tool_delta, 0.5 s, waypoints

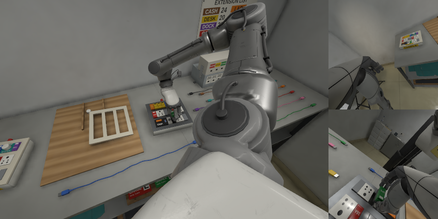R 47 539 492, -1 100 0, 36 0 -93, 41, tips 14 21 134, 26 78 136, 7 78 135, -11 46 60. L -622 332 -311, 0 100 0, 79 0 -61, 104, tips 9 10 133, 25 -112 135, 6 -113 135, -11 -113 131. Base. Head -52 46. Camera 642, 0 72 69, 100 0 0

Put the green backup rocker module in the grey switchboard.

R503500503500500510485t500512498i498493499m500495499r500500500 L500500500 B500500500 E501500
